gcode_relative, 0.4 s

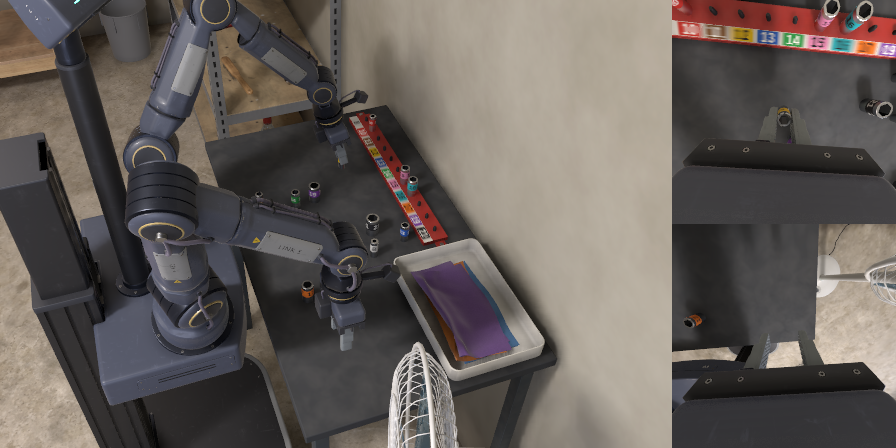R 308 -323 169, 0 0 -100, -1 -100 0, 40. L 505 237 97, 22 0 -97, 0 -100 0, 18. Base. Camera 44 -1061 1225, 23 67 -70, 94 -33 0

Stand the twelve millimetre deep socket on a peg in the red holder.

T1 G91 G1 X0.0 Y-0.2 Z-0.1
T2 G91 G1 X57.4 Y30.9 Z6.6 A0.0 B0.1 C0.0 S8.9
